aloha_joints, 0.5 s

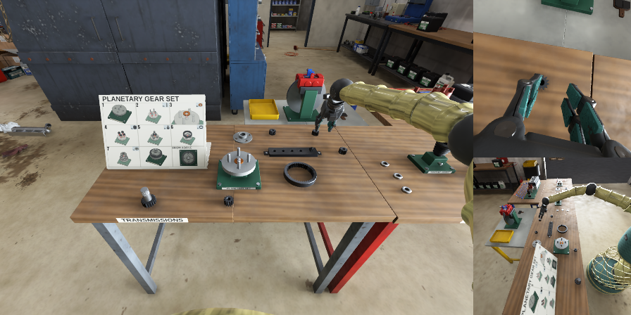R joints 102 23 61 53 103 57 26, 1086 -223 919, 39 2 -92, 5 -100 0, 48. Torso joints 590. Base. Camera 134 17 1448, 75 16 -64, 20 -98 0
[1.773, 0.402, 1.072, 0.929, 1.802, 0.997, 0.451, 0.43, 0.590, 0.000, 0.000, 0.000]

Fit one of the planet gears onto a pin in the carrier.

[1.785, 0.357, 1.028, 0.920, 1.742, 0.956, 0.636, 0.43, 0.590, 0.000, 0.000, 0.000]
